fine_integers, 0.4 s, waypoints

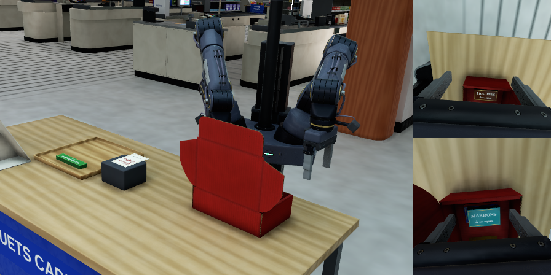R 509 -51 125, 0 1 -100, -93 36 0, 98. L 607 270 215, 0 3 -100, 93 -36 -1, 110. Base. Camera 1849 322 702, -90 -28 -32, -31 95 5
50861,-5098,12501,-17755,25837,69,9829,60670,26981,21508,-25770,-17626,-261,11000,0,0,0

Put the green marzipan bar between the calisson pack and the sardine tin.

47094,-16315,12579,-16098,26958,77,6130,60690,26934,21509,-25766,-17623,-272,11000,0,4,1
